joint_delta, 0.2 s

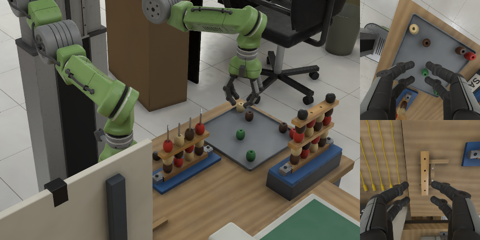R joints 9 3 52 40 140 118 41, 552 -272 130, 0 0 -100, -1 100 0, 45, tips 18 -30 147, 18 31 146, -18 31 146, -18 -31 146. L joints 12 -19 48 73 47 -128 -119, 436 270 110, 0 -1 -100, 89 46 -1, 22, tips 19 19 146, 18 -19 147, -18 -19 147, -18 19 146. Torso joints 836. Base. Camera 1361 -853 1019, -60 57 -57, 67 74 3

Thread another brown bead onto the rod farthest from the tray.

R500501500500500500500501i500500500m500500500r500500500 L559522457488459555461501t500500500i500501500m500500500r500501500
